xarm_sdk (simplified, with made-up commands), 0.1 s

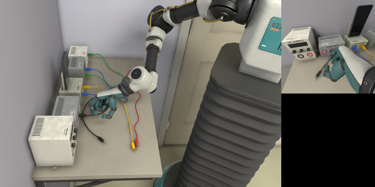R 308 -491 77, 63 3 -78, 5 -100 0, 9, tips 18 30 106, 18 64 108, 6 43 74, -10 40 66, -21 39 59. Base. Camera 869 -117 786, -71 -27 -65, -43 90 9
arm.set_servo_cartesian([307.6, -491.5, 77.0, -179.8, -39.1, 2.6])
arm.set_gripper_position(81)
arm.move_thumb(17.7, 29.6, 106.4)
arm.move_index(17.5, 64.3, 108.0)
arm.move_middle(6.2, 43.4, 73.7)
arm.move_ring(-9.7, 40.4, 65.9)
arm.move_little(-21.4, 39.2, 59.3)
base.move(0.0, 0.0, 0.0)

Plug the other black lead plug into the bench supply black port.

arm.set_servo_cartesian([311.4, -488.0, 75.5, -179.9, -35.8, 9.5])
arm.set_gripper_position(82)
arm.move_thumb(17.7, 29.6, 106.9)
arm.move_index(17.3, 64.0, 108.0)
arm.move_middle(6.7, 43.9, 73.3)
arm.move_ring(-9.7, 40.4, 65.8)
arm.move_little(-21.3, 39.2, 59.3)
base.move(0.1, 0.0, 0.0)
